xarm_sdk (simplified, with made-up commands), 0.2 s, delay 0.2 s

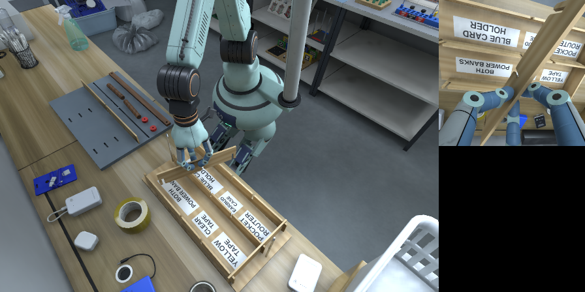R 372 248 208, 3 14 -99, 31 94 14, 9, tips 0 -5 145, 13 10 146, -13 10 147. Base. Camera 604 620 810, -41 -47 -78, -75 66 0
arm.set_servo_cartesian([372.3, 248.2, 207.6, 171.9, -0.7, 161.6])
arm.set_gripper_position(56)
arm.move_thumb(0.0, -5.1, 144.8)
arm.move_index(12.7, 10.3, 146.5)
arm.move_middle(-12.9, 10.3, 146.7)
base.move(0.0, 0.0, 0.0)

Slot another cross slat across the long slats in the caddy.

arm.set_servo_cartesian([372.8, 336.9, 155.6, 171.4, -0.6, 173.8])
arm.set_gripper_position(0)
arm.move_thumb(0.0, 9.8, 135.0)
arm.move_index(9.7, 0.1, 142.9)
arm.move_middle(-9.4, 0.1, 143.2)
base.move(-0.2, -0.2, 0.0)
